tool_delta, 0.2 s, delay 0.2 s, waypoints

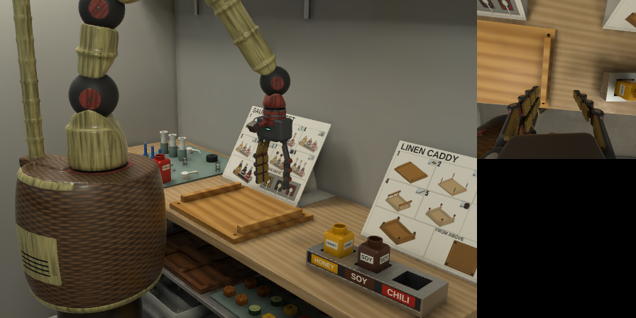R 100 489 1487, 1 100 0, 71 -1 -71, 76. Base. Camera 664, 0 28 96, 100 0 0

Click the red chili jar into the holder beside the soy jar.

R511395496501500506500 B500499500
